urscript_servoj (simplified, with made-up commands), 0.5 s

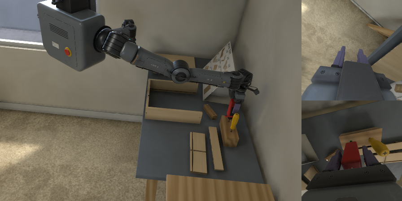R joints 52 44 29 26 -34 -90 -142, 492 -736 178, 0 0 -100, -82 -57 0, 64. L joints 47 -6 -18 47 70 -100 4, 625 183 125, 0 -1 -100, 84 -54 0, 40. Torso joints 500. Base. Camera -876 -1105 1192, 65 45 -61, 62 -78 8
right: servoj([0.9013, 0.7704, 0.5009, 0.4590, -0.5936, -1.5686, -2.4787])
right: rq_move(81)
left: servoj([0.8167, -0.1039, -0.3092, 0.8224, 1.2236, -1.7424, 0.0693])
left: rq_move(146)
set_torso([0.500])
set_base([0.000, 0.000, 0.0000])

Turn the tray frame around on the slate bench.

right: servoj([0.9750, 0.7350, 0.6282, 0.6457, -0.7364, -1.8474, -2.3798])
right: rq_move(146)
left: servoj([0.8161, -0.1019, -0.3109, 0.8237, 1.2246, -1.7443, 0.0681])
set_base([0.000, 0.000, -0.0001])
